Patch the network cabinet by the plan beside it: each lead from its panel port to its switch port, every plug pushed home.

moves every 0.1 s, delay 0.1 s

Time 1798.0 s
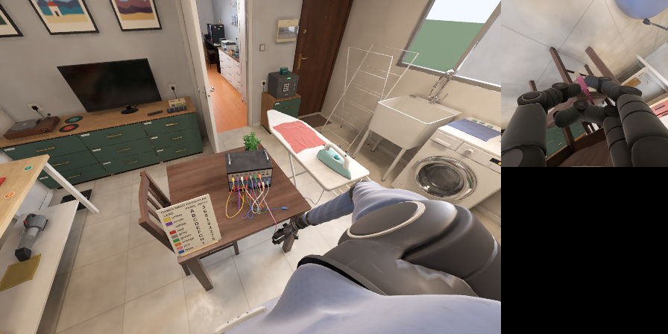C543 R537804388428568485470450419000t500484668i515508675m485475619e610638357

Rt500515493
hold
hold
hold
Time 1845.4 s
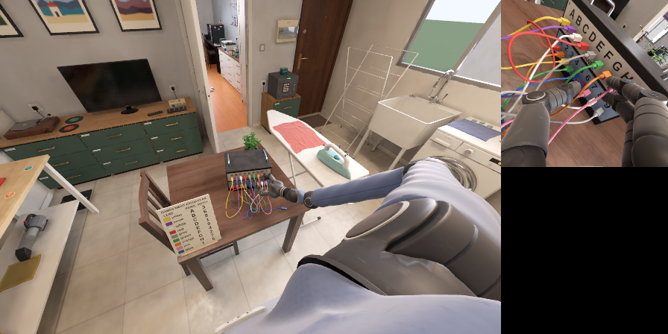C543 R514716438436541565547454575040t500482676i515547677m485542677e642605352

Rm500511502
R499498505i500498501m500513502
R499498505m500516501
R499497506m500518501
R498497506m500519500
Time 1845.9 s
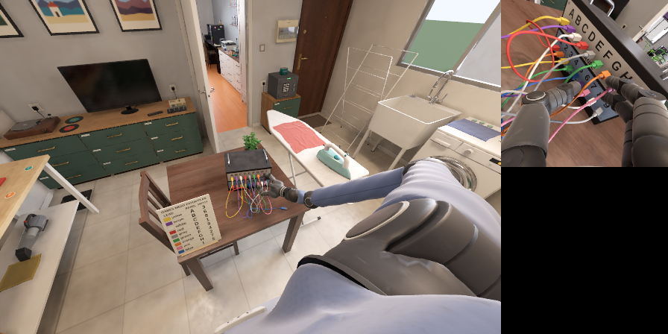C543 R514716439436541565547454575038t500482676i515545678m485540677e642605353

R497497506
Ri500502500
R497498506
R498498506
hold
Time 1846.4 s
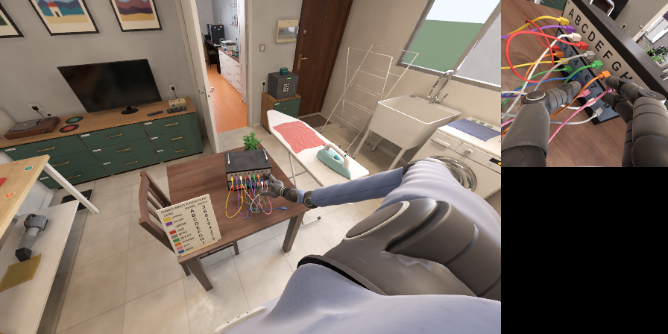C543 R514717439436541565547454575038t500482676i515546678m485541676e642606353

R499497507
hold
hold
R498497506
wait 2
R498496505
R498496504
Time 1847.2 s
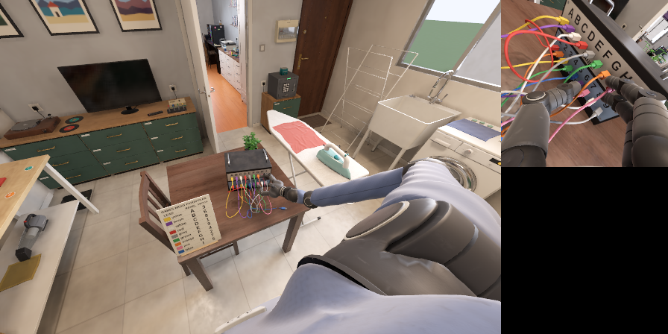C543 R514716439436541565547454575038t500482676i515545678m485540675e642605353

R499496504
R499495504
hold
hold
